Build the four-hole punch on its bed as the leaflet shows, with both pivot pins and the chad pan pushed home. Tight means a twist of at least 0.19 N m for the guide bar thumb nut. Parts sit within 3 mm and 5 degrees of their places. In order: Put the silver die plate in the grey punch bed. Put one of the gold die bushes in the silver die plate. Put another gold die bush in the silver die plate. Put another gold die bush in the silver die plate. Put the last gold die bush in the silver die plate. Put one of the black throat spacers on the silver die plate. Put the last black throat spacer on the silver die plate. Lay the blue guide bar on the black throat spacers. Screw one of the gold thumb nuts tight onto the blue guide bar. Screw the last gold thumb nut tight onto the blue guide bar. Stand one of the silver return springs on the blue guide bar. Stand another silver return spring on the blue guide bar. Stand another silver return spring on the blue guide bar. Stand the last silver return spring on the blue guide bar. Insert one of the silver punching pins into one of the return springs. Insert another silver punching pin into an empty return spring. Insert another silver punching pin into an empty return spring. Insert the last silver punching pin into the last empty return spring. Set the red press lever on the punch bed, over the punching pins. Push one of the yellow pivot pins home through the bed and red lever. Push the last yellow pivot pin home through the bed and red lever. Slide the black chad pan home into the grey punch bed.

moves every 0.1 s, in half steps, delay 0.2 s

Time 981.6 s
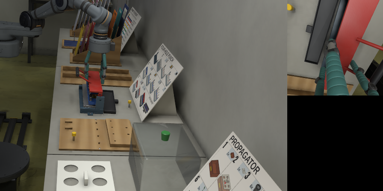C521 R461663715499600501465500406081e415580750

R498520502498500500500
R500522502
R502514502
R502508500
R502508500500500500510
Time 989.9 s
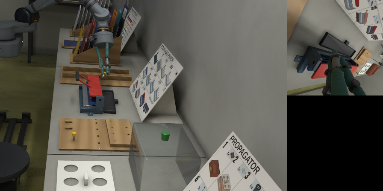C521 R469662744517583446599484506019e407571798

R477488532486474525500
R478488530486474525500
R476490530484476523500
R476490530484476523500
R476490530484476525500
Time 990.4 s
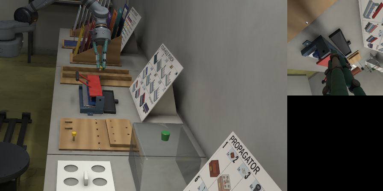C521 R463659753513578438595509531019e404569806

R478494530486476525500
R480506528486476523500
R482542523489482517500
R489576515493488511500
R496574500496492506500
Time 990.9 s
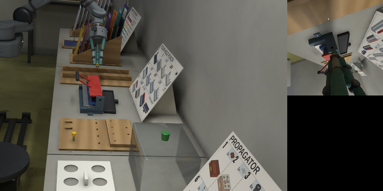C521 R457659760512572432583531547019e402568812

R501552488500498502500
R501526490
hold
R500500502
hold
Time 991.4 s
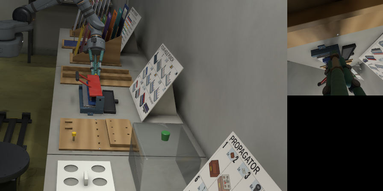C521 R456673759511571431579536550019e408577813

R500500500
R500500496
R502500494
R503500492
R501500490
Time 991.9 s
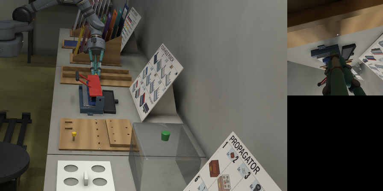C521 R456673759512571431579536550019e408576812

R501500490
R501500490
R503500490e498506496
R503500488
R501500490
